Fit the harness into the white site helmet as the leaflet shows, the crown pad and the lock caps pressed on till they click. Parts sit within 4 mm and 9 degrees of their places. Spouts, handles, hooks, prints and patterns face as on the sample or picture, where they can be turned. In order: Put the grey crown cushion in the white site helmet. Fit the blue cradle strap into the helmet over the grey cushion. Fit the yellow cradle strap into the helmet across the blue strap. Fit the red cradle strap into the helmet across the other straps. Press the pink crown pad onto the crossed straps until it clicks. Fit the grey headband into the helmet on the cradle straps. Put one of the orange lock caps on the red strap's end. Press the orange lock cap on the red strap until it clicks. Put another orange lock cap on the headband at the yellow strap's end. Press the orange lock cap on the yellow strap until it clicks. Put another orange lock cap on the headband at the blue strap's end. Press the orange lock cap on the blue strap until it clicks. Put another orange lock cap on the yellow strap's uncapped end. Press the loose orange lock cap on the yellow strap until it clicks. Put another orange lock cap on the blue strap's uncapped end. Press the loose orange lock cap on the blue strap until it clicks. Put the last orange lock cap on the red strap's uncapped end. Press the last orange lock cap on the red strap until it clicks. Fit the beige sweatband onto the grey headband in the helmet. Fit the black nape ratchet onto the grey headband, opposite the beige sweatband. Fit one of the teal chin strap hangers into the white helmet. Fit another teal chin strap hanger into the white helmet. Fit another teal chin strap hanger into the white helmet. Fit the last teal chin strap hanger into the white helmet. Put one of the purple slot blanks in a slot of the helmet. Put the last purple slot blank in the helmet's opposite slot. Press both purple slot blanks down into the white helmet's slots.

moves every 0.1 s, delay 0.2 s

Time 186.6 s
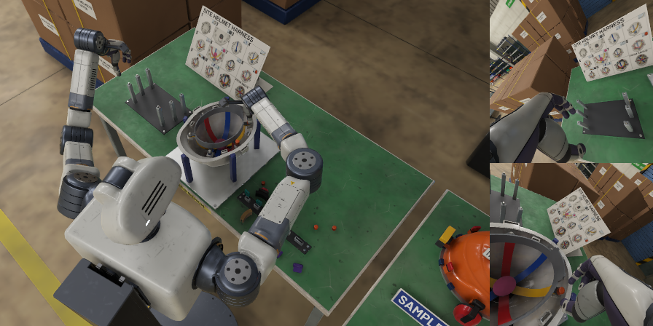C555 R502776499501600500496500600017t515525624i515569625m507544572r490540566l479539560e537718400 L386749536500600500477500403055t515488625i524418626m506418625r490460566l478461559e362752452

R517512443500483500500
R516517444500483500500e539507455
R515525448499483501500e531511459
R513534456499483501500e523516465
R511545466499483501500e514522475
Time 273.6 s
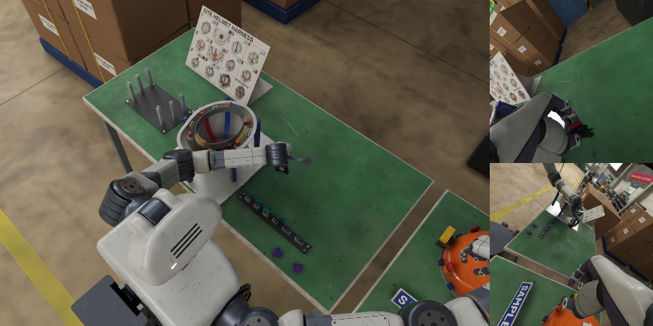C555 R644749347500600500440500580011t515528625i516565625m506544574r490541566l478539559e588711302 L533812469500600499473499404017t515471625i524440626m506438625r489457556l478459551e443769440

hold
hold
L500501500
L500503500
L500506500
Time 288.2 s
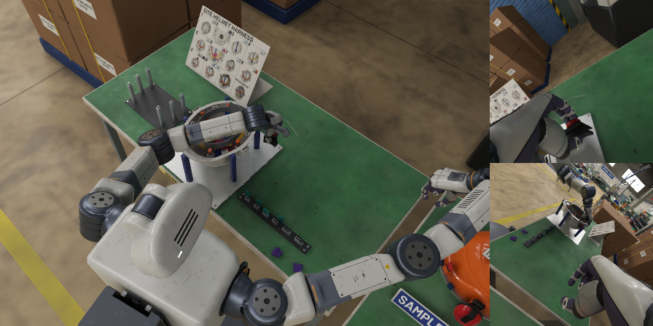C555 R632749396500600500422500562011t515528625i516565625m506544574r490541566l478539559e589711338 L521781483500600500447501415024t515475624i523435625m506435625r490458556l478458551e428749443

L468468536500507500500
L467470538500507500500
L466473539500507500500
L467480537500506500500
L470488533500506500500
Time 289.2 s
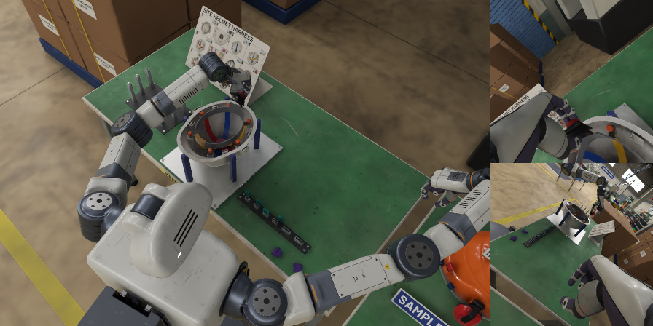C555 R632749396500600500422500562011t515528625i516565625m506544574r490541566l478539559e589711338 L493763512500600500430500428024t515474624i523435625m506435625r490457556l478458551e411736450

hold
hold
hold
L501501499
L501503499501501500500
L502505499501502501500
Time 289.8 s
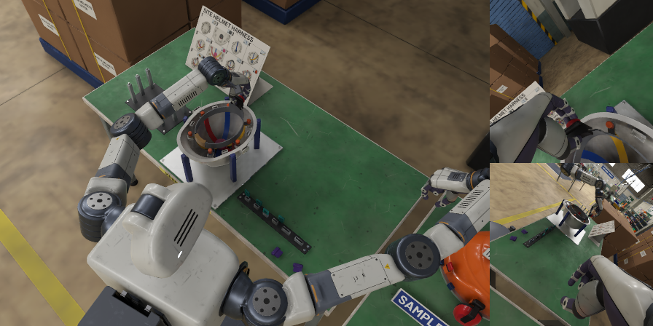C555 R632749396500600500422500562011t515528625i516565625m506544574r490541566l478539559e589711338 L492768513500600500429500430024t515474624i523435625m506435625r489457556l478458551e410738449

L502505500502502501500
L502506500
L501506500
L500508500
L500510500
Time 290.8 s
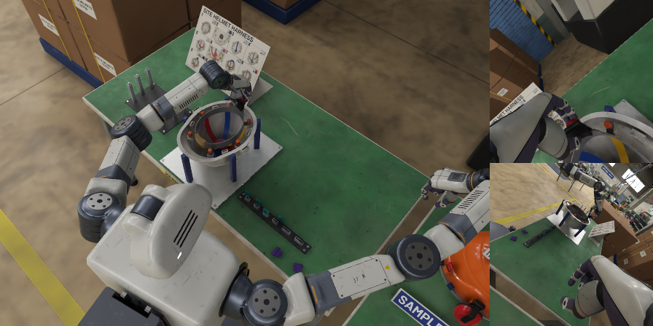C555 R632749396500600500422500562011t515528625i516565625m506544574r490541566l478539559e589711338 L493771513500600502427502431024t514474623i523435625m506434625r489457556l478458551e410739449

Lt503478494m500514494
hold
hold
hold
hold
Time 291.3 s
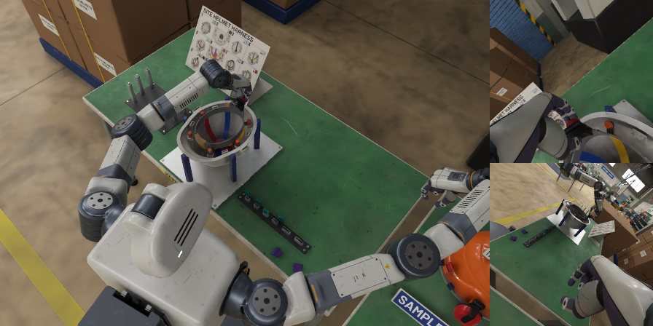C555 R632750396500600500422500562011t515528625i516565625m506544574r490541566l478539559e589711338 L493771513499600502427501431024t514474624i523435625m507434625r489457556l478458551e410739449

Lt504474491i499513496m499515494
L500504500t505468488i498515495m499517492
L500507500
L500509500
L500511500t505468488i498516495m498518492
L500513500
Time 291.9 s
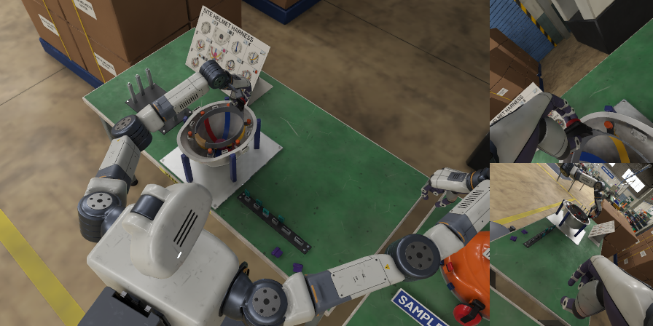C555 R632749396500600500422500562011t515528625i516565625m506544574r490541566l478539559e589711338 L493771513500600502427502431024t514474624i523435625m507435625r489457556l478458551e410739449

L500516500
L499516501
L499514500
L499513500
L499512500
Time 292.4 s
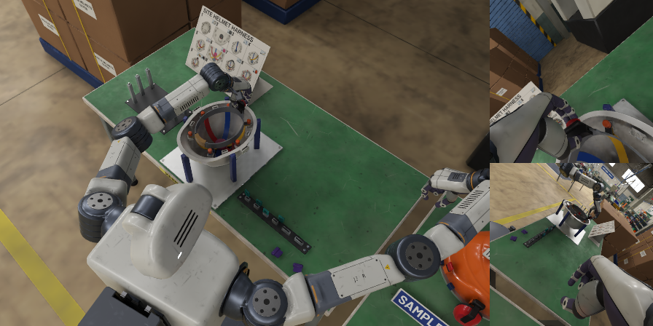C555 R632749396500600500422500562011t515528625i516565625m506544574r490541566l478539559e589711338 L493774513500600502427501431024t515474624i523435625m506435625r489457556l478458551e410741448

L499512500
L499512500
L499513499
L499514499
L499516499
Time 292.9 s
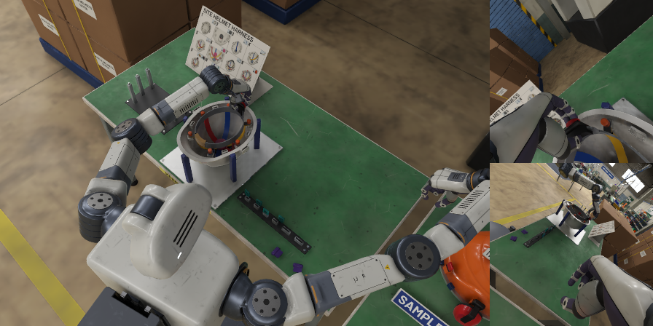C555 R632749396500600500422500562011t515528625i516565625m506544574r490541566l478539559e589711338 L493777513500600503427502431024t515474624i523435625m506435625r489457556l478458551e410742448

L498519499
L498521499m500516493
L498523499
hold
hold
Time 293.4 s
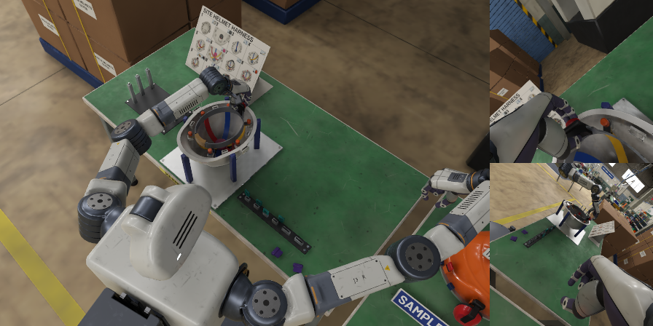C555 R631749395500600500422500562011t515528625i516565625m506544574r490541566l478539559e589711338 L493777513501600504428503431023t515473623i523435625m507435625r489457556l478458551e409743448

hold
L499513499499501501500
L500506500500501500500
L500504500
hold
hold
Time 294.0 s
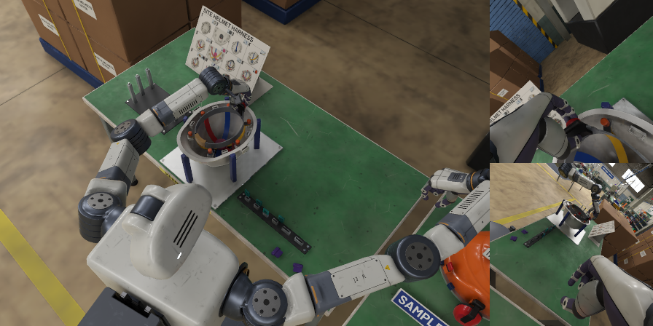C555 R632749396500600500422500562011t515528625i516565625m506544574r490541566l478539559e589711337 L493777513501600504427504432024t515473623i524434625m507434625r489457556l478458551e409743448

hold
hold
L500501501500500500500
hold
hold
L500501500
L500500500
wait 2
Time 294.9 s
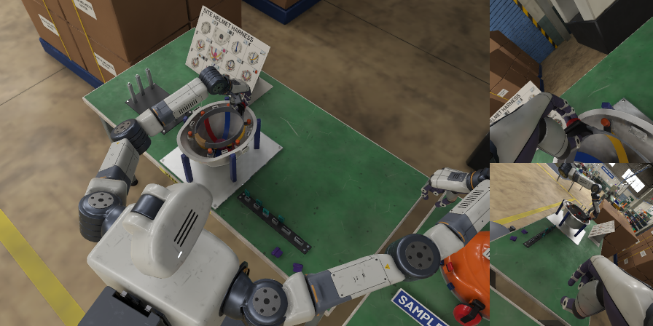C555 R632749396500600500422500562011t515528625i516565625m506544574r490541566l478539559e589711338 L493776513501600504427504432024t515473623i524434625m507434625r489457556l478458551e408743448

hold
Lt503470489i498516495m498516493
Lt501485496i499508498m499508497
Lt500501500i500499500m501500500
Lt500502500i500498500m501498500
Lt500504500i500496500m500496500
Lt500506500i500493500m500493500r500502502l501501502
Li500495500m499494500r500501503l500501503
Lt500503500r500502507l501502506
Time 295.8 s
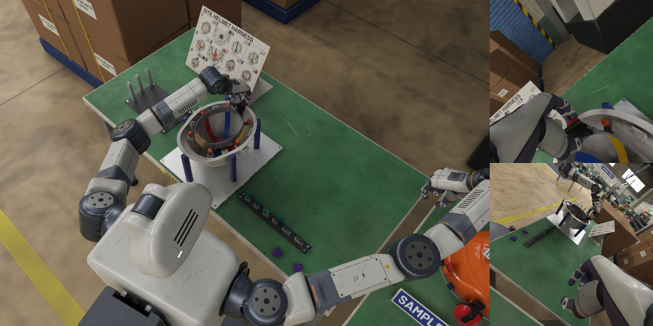C555 R632749396500600500422500562011t515528625i516565625m506544574r490541566l478539559e589711338 L493776513501600504427504432029t515476624i524432625m507432625r489457556l478458551e408743448

Lt500500501m499499500l500501503
Ll501502504
Lr500500502l501501503
L500497500r500500502
L500493499r500500502
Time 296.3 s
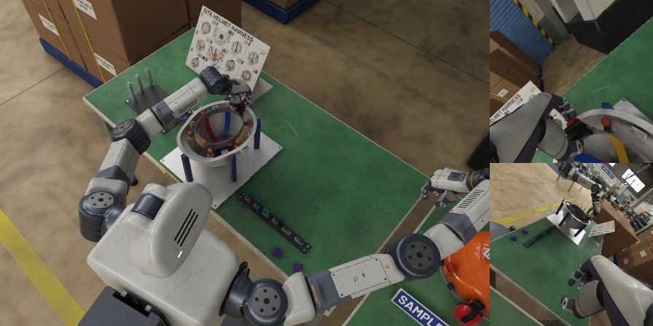C555 R632749396500600500422500562011t515528625i516565625m506544574r490541566l478539559e589711338 L493776513501600504427504432039t515480624i524427625m506426625r490460563l478460556e408743448

L500488499r500500502l500500501
L500486499
L500488500
hold
hold
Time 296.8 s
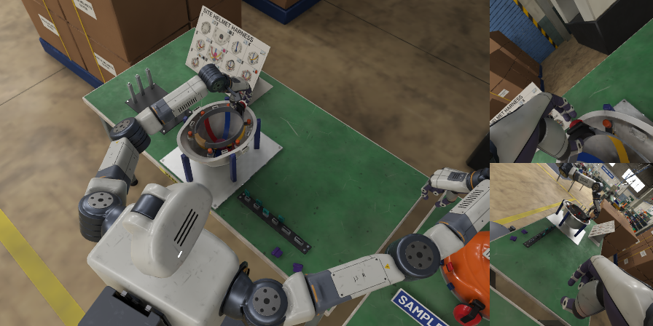C555 R632749396500600500422500562011t515528625i516565625m506544574r490541566l478539559e589711338 L493773513501600504427504432039t515480625i524427625m506426625r490460566l478461559e408742448

hold
Li500499500
Lt500504500i499494501m500506497
Lt500514501i497483502m499521485
Lt500525500i494475500m499527469
Lt500525499i493477498m500522456
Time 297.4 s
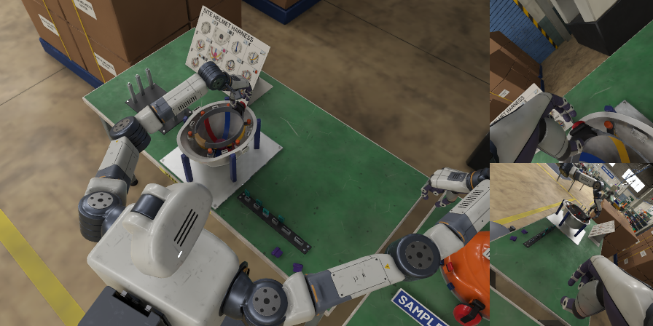C555 R632749396500600500422500562011t515528625i516565625m506544574r490541566l478539559e589711338 L493771513501600504427504432040t515482625i523423626m506430623r490460566l478461559e408741448

Lt500519497i494485496m501511469
hold
Lm500501494
Lm500499496
hold
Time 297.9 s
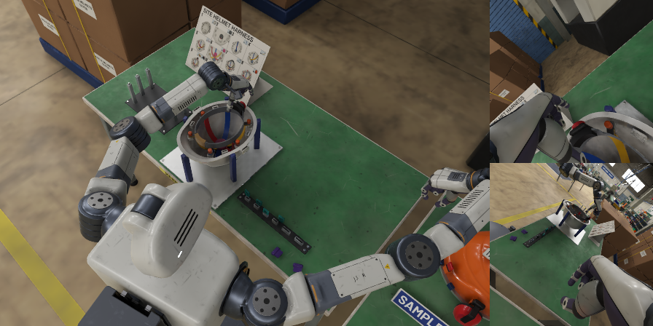C555 R632749396500600500422500562011t515528625i516565625m506544574r490541566l478539559e589711338 L493771513501600504427504432070t515511623i515395624m506457578r490460566l478461559e408741448

hold
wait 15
L502497492499503500500t500490502i500510502
L504495483499507500500t500483502i500519502
L507497469499513501500t500484501
L510501458500517501500t500489500i500513500
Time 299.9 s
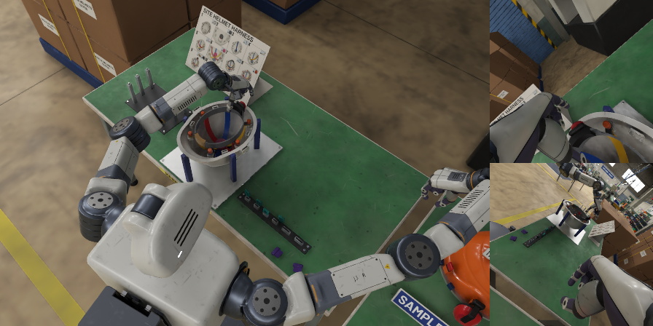C555 R632749396500600500422500562011t515528625i516565625m506544574r490541566l478539559e589711338 L493771512501600504426503432069t515510623i515397624m506456575r490460566l478461559e408741448

L512506450500520500500t500490500i500512500
L512508448499521500500t500487500i500512500
L513509447499521500500t500488500i500505500
L513509448499521501500i500505500
L513511448499521501500t501495499i501509499m500500499
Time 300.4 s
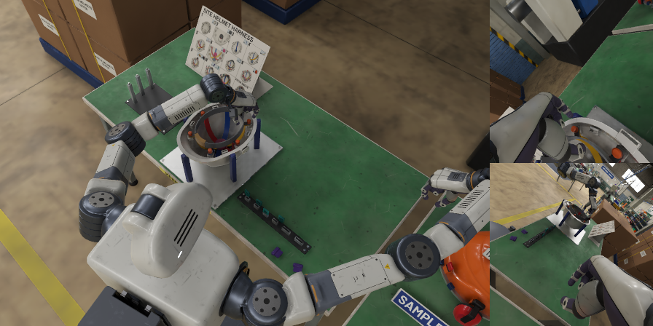C555 R632749396500600500422500562011t515528625i516565625m506544574r490541566l478539559e589711338 L498772492502600503411503455034t515488625i515422625m506456575r490460566l478461559e404745447

L512511448499521501500t500499500i500503500e501507497
L512511449499521500500t500491498i500509498m500500499r500500499
L512511448499521500500t499500500i499497500m500500501r500500501
L513512449499521500500m500500501
L512515449499521501500r500500501
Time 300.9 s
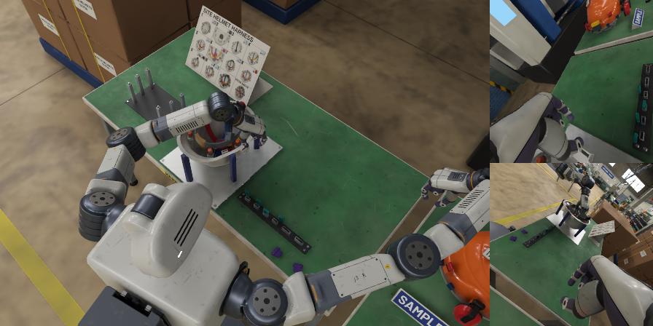C555 R632749396500600500422500562011t515528625i516565625m506544574r490541566l478539559e589711338 L506777465501600502400502492017t515476624i515432624m506456574r490460565l478461559e404749445

L512519451499521501500
L512523452499521501500
L511528456500521500500
L510533460500521500500
L508539466500521501500
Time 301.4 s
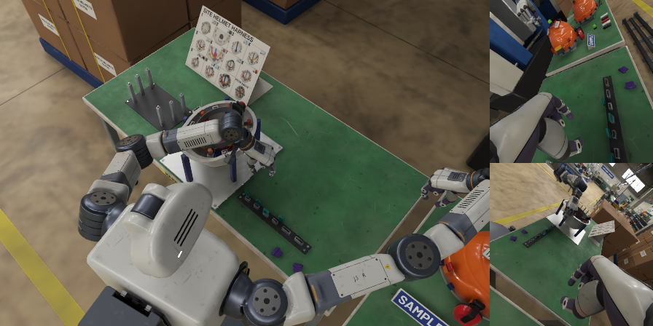C555 R632749396500600500422500562011t515528625i516565625m506544574r490541566l478539559e589711338 L511785443501600501403500524023t515479624i515427625m506456575r490460566l478461559e409755443

L506545472500520501500
L505548481499520501500
L503548487499519500500
L502540494500516500500
L501529497500511500500
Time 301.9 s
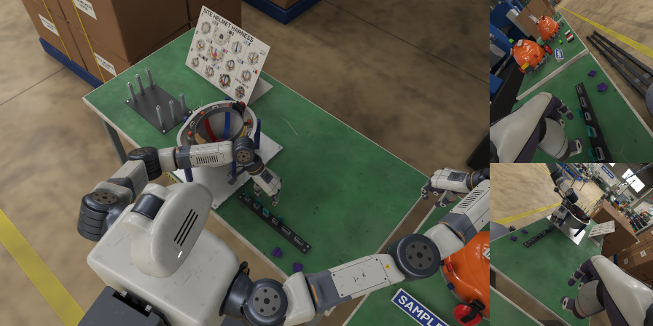C555 R632749396500600500422500562011t515528625i516565625m506544574r490541566l478539559e589711338 L516806427499600500419499559023t515479624i515427625m506456575r490460566l478461559e417763437

L500515499500506500500
hold
hold
hold
hold
hold
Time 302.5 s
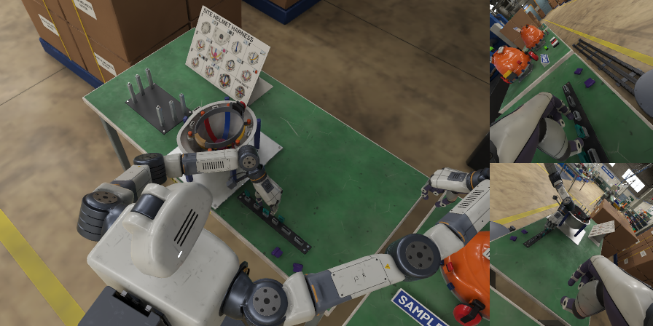C555 R632749396500600500422500562011t515528625i516565625m506544574r490541566l478539559e589711337 L516816425499600500428500569023t515479624i515427625m506456575r490460566l478461559e420767434

hold
L501500501
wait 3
L500505499
L499511499501500499500
L499514499
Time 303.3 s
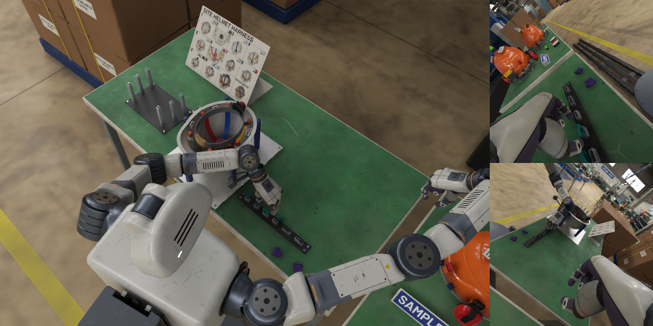C555 R632749396500600500422500562011t515528625i516565625m506544574r490541566l478539559e589711338 L516816426499600500428500569023t515479624i515427625m506456575r490460566l478461559e421767434

L499512500
L500507500
hold
hold
L500500500
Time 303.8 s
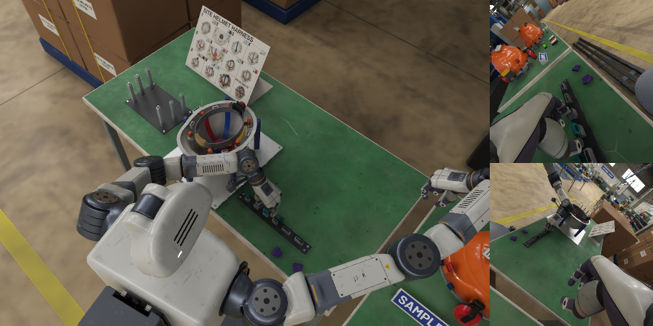C555 R632749396500600500422500562011t515528625i516565625m506544574r490541566l478539559e589711338 L516821425500600501428500569023t515479624i515427625m506456575r490460566l478461559e420769433

hold
Lt500495500i500504500
hold
Lt500495500
Lt500496500i500504500
Lt500497500
Lt500497500i500504500
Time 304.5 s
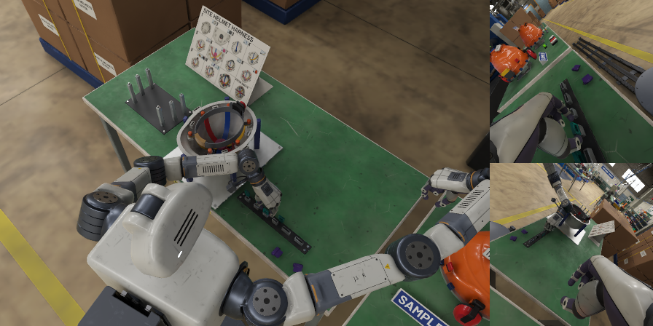C555 R632749396500600500422500562011t515528625i516565625m506544574r490541566l478539559e589711338 L516821425500600501428500569016t515474624i515430625m506456575r490460566l478461559e420769433

Lt500496500i500504500
Lt500496500i500504500
Lt500501500i500502500
Lt501496499i501504499m500500499r500500499
Lt501490497i501509497m500500497r500500497l501499498
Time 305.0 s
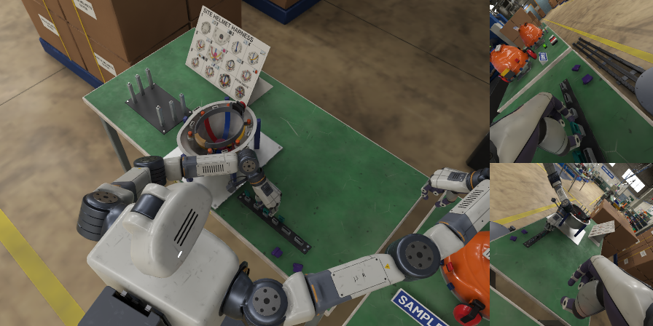C555 R632749396500600500422500562011t515528625i516565625m506544574r490541566l478539559e589711338 L516821425500600501428500569011t515471625i515434626m506456575r490460566l478461559e420769433

Lt502485496i502513496
Lt501486496m500500497r500500497l501499497
Lt501486496m500500497r500500497
Lm500500497l500500498
Lm500500497r500500497l500500498
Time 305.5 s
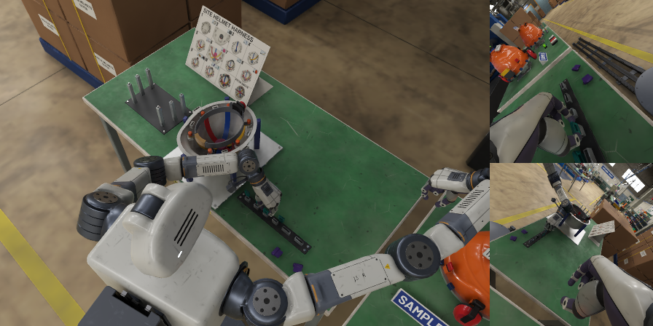C555 R632749396500600500422500562011t515528625i516565625m506544574r490541566l478539559e589711338 L516821425500600501428500569009t515470624i516436625m506456572r490460563l479460557e420769433

Lm500500497l500500498
L500499500m500500497r500499497l500499498
L500491500
L500480500m500500497r500499497l500499498e499491508
L500470500500495500500
L499463500499490500500
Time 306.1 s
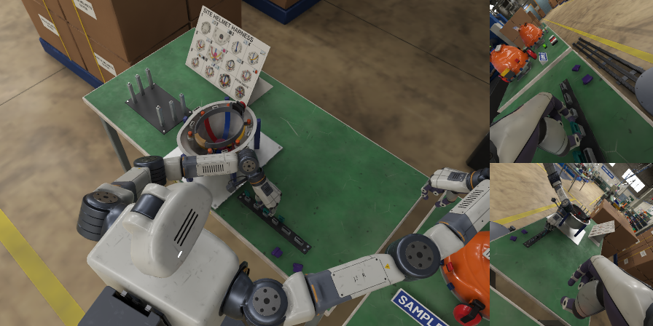C555 R632749396500600500422500562011t515528625i516565625m506544574r490541566l478539559e589711338 L516821425500600501428500569009t515470624i516436625m506456566r490459559l478459553e420768433

L497457503499485500500m500499498r500499499l500499499
L494454507500482500500
L489455513500481501500
L484458519499480500500
L480463526499480500500
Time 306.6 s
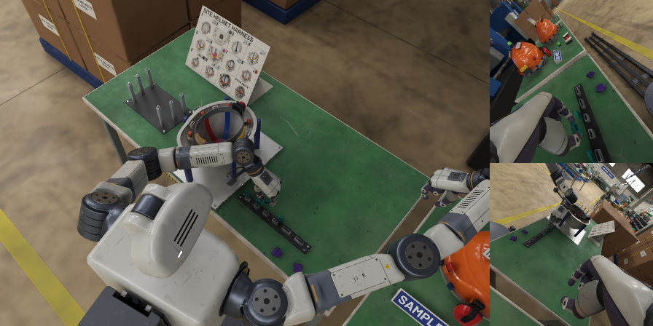C555 R632749396500600500422500562011t515528625i516565625m506544574r490541566l478539559e589711338 L515804426500600500418500558009t515470624i516436625m506455563r490458557l478458551e416763438

L475470530500481500500
L473475533500481500500
L471478535500480500500
L471480535499480500500
L470480535500481501500
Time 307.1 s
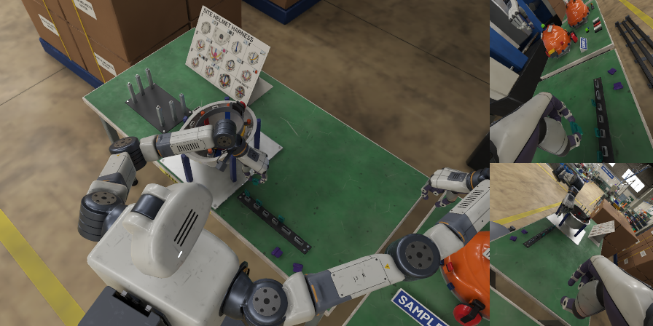C555 R632749396500600500422500562011t515528625i516565625m506544574r490541566l478539559e589711338 L506786437500600500404500528009t515470624i516436625m506455562r490458556l478458551e402756442

L470479536500481500500e471483502
L471480536500481500500
L471483536500481500500
L471487534500481500500
L476496529500484500500
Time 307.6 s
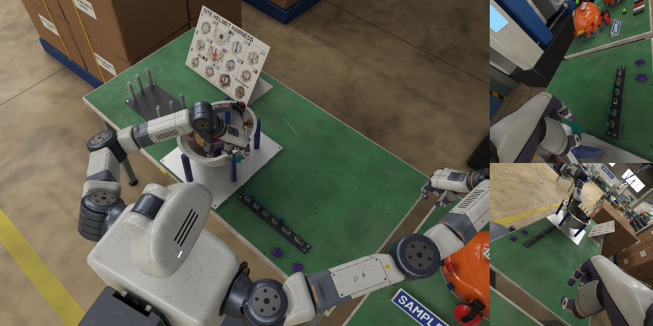C555 R632749396500600500422500562011t515528625i516565625m506544574r490541566l478539559e589711338 L490775455500600500400500493009t515470624i516436625m506455562r490458556l478458551e388749442

L481505522500487500500
L489514513500491501500
L495516506500493501500
L499512501
L500505500
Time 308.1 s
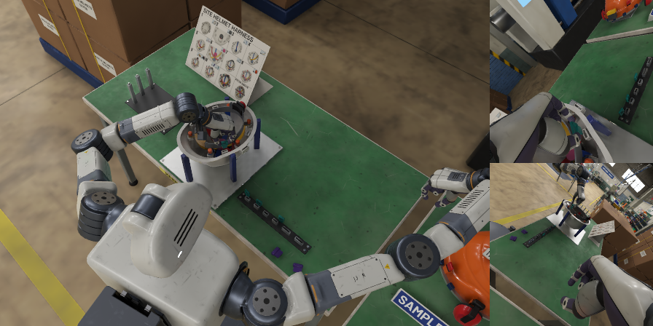C555 R632749396500600500422500562011t515528625i516565625m506544574r490541566l478539559e589711338 L479773467501600500405501469009t515470624i516436625m506455562r490458556l478458551e379747440

hold
Lt502487496r500499499
hold
L501501500501499500500
L502502500502497500500
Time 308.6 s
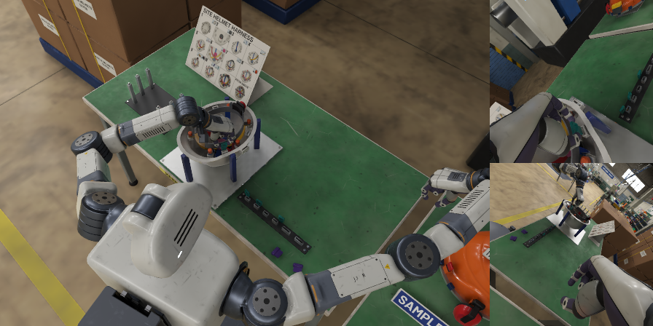C555 R632749396500600500422500562011t515528625i516565625m506544574r490541566l478539559e589711338 L478777468500600499406500465009t515470624i516436625m506455562r490458556l478458551e378748440

L501504499503497500500
L501505499502498500500
L500506499501499500500
L500507500
L500507500
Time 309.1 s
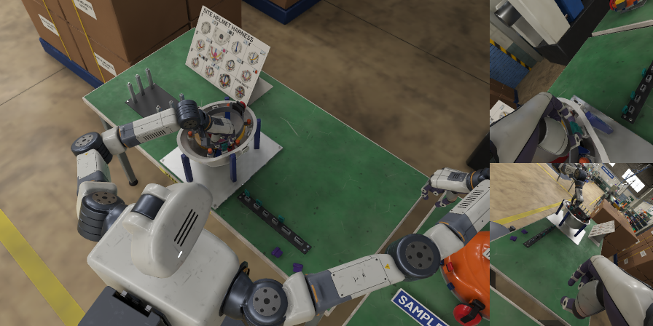C555 R632749396500600500422500562011t515528625i516565625m506544574r490541566l478539559e589711338 L479779468500600502408501462009t515470624i516436625m506455562r490457556l478458551e378749439

L500507500
L500506500
L500506500
L500504500
hold
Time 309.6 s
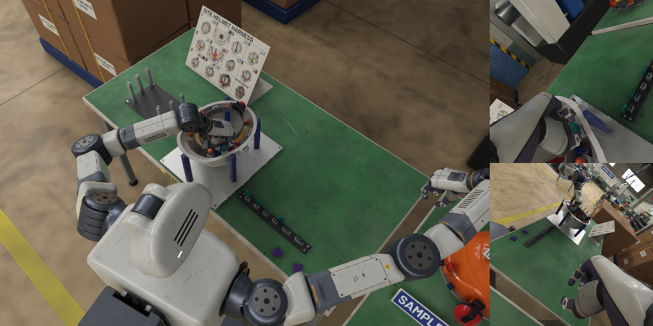C555 R632749396500600500422500562011t515528625i516565625m506544574r490541566l478539559e589711338 L479782468500600502408501461009t515470624i516436625m506455562r490457556l478458551e378750439

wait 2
Lt501493498i501507498
Lt500499500i500501500
Lt500502500i500498500
Lt500504500i500496500
Lt500508500i500493500m500501502r500501502l500501501
Lt500508500i500493500m500501506r500501504l500501502
Li500496500r500503504l501502505
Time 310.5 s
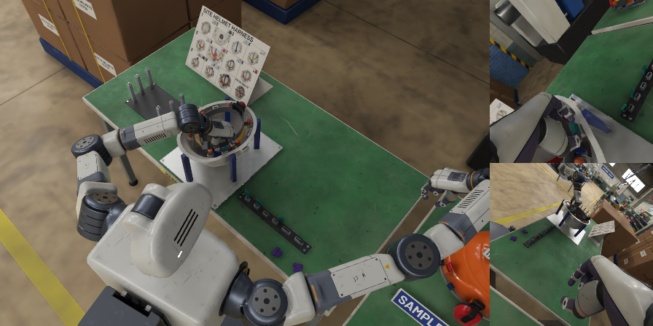C555 R632749396500600500422500562011t515528625i516565625m506544574r490541566l478539559e589711338 L479783468500600502408501461013t515472624i516433625m506455562r490457556l478458551e378750438

Lm500500506r500501506l501501503
Lm500500506r500501503l501502505
Li499500500m500500505r500500502
L500496500r500500502
L501488499500501500500m500500502l500500502
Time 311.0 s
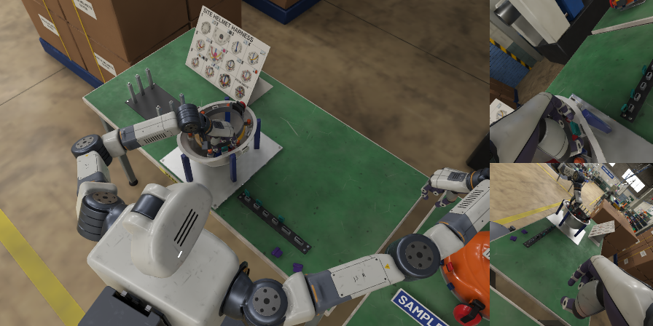C555 R632749396500600500422500562011t515528625i516565625m506544574r490541566l478539559e589711338 L479783468500600502408501461023t515480624i516427625m506456571r490460562l478460556e378750438

L504482496500504500500r500500502
L510483490500507500500r500500502
L518492482499511500500
L528502472499515500500
L534511465500518500500
